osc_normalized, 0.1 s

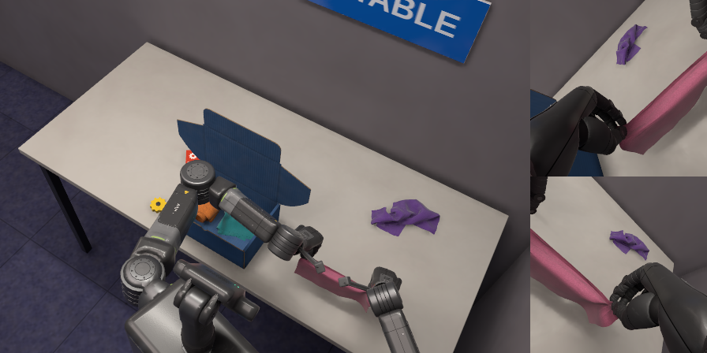R 499 -141 950, 1 0 -100, 92 39 1, 0, tips 15 48 121, 22 58 125, 4 55 124, -12 52 122, -28 54 109. L 452 60 950, 0 0 -100, -100 -5 0, 0, tips 16 -45 122, 20 -58 125, 4 -55 123, -13 -53 122, -28 -56 109. Base. Camera -176 -316 2297, 44 40 -81, 71 -70 4

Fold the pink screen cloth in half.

[0.006, 0.001, -0.033, 0.000, 0.013, -0.001, 1.00, 0.000, 0.000, 0.000, 0.000, 0.000, 0.000, 0.000, 0.000, 0.000, 0.000, 0.000, 0.000, 0.000, 0.000, 0.000, 0.006, 0.000, -0.033, 0.000, 0.013, 0.000, 1.00, 0.000, 0.000, 0.000, 0.000, 0.000, 0.000, 0.000, 0.000, 0.000, 0.000, 0.000, 0.000, 0.000, 0.000, 0.000, 0.000, 0.000, 0.000]
